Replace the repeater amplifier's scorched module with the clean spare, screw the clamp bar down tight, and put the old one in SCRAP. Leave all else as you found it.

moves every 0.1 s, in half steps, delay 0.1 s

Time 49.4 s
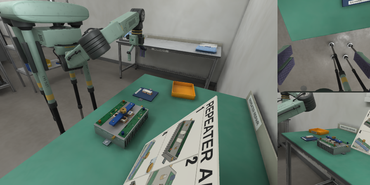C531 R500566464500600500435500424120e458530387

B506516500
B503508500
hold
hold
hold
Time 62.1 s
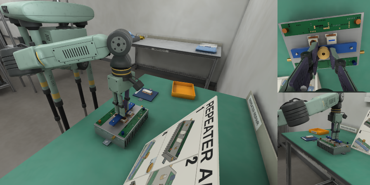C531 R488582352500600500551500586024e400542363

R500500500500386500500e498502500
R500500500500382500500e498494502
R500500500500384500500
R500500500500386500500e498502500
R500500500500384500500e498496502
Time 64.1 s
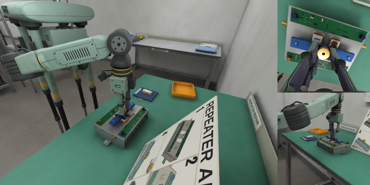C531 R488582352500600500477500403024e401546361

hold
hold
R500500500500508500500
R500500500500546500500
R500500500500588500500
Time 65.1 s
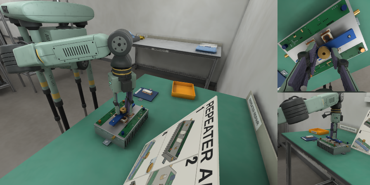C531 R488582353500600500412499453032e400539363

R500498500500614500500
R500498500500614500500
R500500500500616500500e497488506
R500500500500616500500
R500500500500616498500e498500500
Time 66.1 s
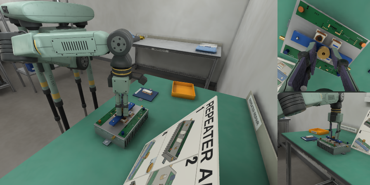C531 R488582352500600500513500599032e399532366

R500500500500618500500
R500500500500616500500e500504498
R500500500500618500500e500502498
R502500500500616500500e500500500
R500500500500618500500e500504498
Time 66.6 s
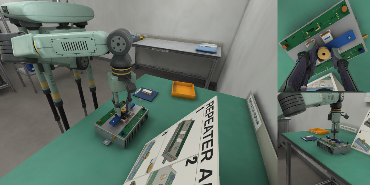C531 R488582353500600500592500539032e399533366

R500498500500616500500
R500500500500616500500e500504498
R500500500500616500500e500500500
R500502500500616500500
R498500500500616500500e497492504
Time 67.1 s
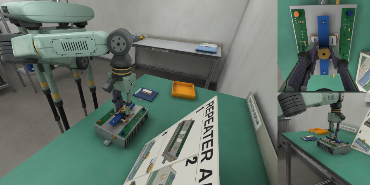C531 R488582353500600500580500440032e399533366

R500498500500610500500e500500500
R500500500500570500500
R500500500500526500500
R500500500
hold
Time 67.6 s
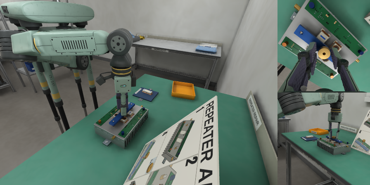C531 R488582353500600500519500402032e399531367

R500500500500498500468
R500500500
hold
hold
hold
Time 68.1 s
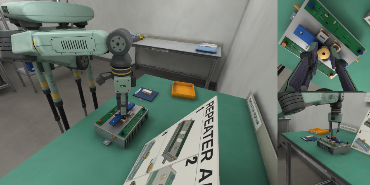C531 R488582352500600500519500402025e399531367

hold
hold
hold
R500500502500492500500
R500500502500454500500
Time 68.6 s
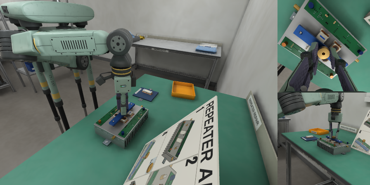C531 R488582352500600500520500402024e399531367

R500500502500412500500
R500500502500388500500
R500500502500382500500
R500500502500382500500e506536487
R500500502500382500500
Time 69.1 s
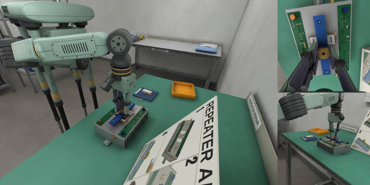C531 R488582352500600500586500449024e399536365

R500500502500384500500
R500500502500384500500e503510496
R500500502500382500500e500500500
R500502500500384500500
R500502500500382500500e502502498
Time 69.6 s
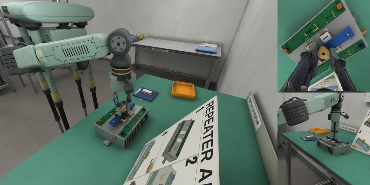C531 R488582352500600500592500539024e400541363

R500502500500380500500e498494502
R500502500500382500500
R500502500500384500500e500502500
R500502500500382500500e500498500
R500502500500382500500
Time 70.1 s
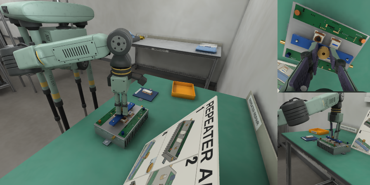C531 R488582352500600500502500600024e400542363

R500502500500384500500e500502500
R500502500500382500500e500496502
R500502500500382500500
R500502500500384500500e496496501
R502502502500384500500
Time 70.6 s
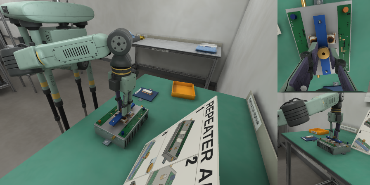C531 R488582352500600500414500551024e401542363

R500502502500384500500e500508498
R500502502500384500500e498496502
R500502502500386500500e498494502
R500502502500382500500
R500502502502384500500e505516495
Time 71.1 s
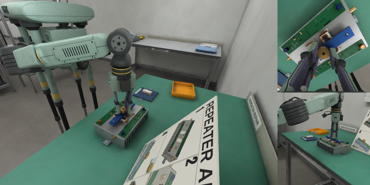C531 R488582352500600500412500453024e400541363

R500502502502382500500e500498500
R500502502500390500500
R500502502500430500500
R500502502500472500500
hold
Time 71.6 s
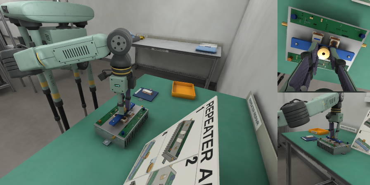C531 R488582352500600500476500403024e401543362

hold
R500502502500502500510
R500502502500502500508
hold
hold
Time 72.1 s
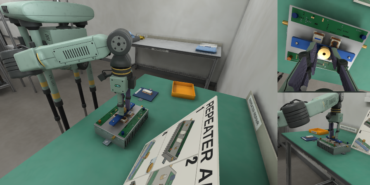C531 R488582353500600500477500403032e400543362

R500500500500508500500
R500500500500546500500
R500500500500588500500e499474508
R500498500500610500500
R500498500500614500500
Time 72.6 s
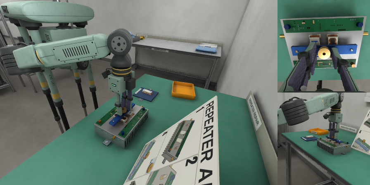C531 R488582353500600500447500415032e400541363

R500500500502616500500
R500500498500616500500
R500500500500614500500
R500500500500616498500e497488506
R500500500500616498500
